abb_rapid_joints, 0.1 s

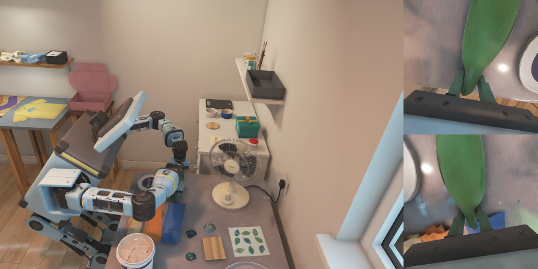R joints 128 14 -98 94 -88 79 -11, 502 2 13, 0 5 -100, 100 0 0, 28. L joints 123 45 -93 106 -91 84 -29, 516 198 12, 0 -5 -100, -100 1 0, 32. Torso joints 267. Base. Camera 631 -1145 1129, 0 86 -52, 100 3 6
T_ROB_R: MoveAbsJ [127.8,13.8,-98.4,93.6,-87.7,79.1,-10.5], vmax, fine, tool0;
T_ROB_R: g_MoveTo 27.6;
T_ROB_L: MoveAbsJ [123.2,44.6,-92.5,106.1,-91.4,83.8,-28.8], vmax, fine, tool0;
T_ROB_L: g_MoveTo 32.2;
Set_torso [267.1];
Set_base [0.0,0.0,0.0];

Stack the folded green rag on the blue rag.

T_ROB_R: MoveAbsJ [127.7,13.8,-98.4,93.3,-87.7,79.0,-10.7], vmax, fine, tool0;
T_ROB_R: g_MoveTo 26.0;
T_ROB_L: MoveAbsJ [123.0,44.5,-92.6,105.8,-91.5,83.6,-29.0], vmax, fine, tool0;
T_ROB_L: g_MoveTo 30.7;
Set_base [-0.1,0.0,0.0];
